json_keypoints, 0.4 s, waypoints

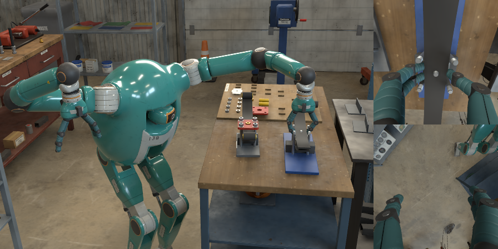R 270 -459 232, 0 0 -100, 0 100 0, 126, tips 0 -75 146, 12 74 147, -12 74 147. L 622 336 104, -1 0 -100, 79 61 -1, 39, tips 0 28 145, 12 -27 146, -12 -28 147. Base. Camera 1523 -1088 886, -68 61 -41, 68 73 -4
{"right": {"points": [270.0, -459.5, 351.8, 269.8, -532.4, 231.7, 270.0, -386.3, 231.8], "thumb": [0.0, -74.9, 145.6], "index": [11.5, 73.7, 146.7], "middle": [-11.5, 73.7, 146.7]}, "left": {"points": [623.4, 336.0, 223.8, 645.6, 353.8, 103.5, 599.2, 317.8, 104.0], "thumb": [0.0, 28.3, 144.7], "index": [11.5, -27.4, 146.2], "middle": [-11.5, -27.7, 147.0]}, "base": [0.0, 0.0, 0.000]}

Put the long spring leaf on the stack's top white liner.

{"right": {"points": [269.2, -459.5, 351.9, 269.1, -532.5, 231.9, 269.3, -386.4, 232.0], "index": [11.5, 73.6, 146.8]}, "left": {"points": [619.0, 339.1, 220.1, 638.4, 349.2, 100.1, 603.9, 322.4, 100.2], "thumb": [0.0, 0.9, 134.4], "index": [11.5, -4.9, 139.1], "middle": [-11.5, -5.6, 140.2]}}
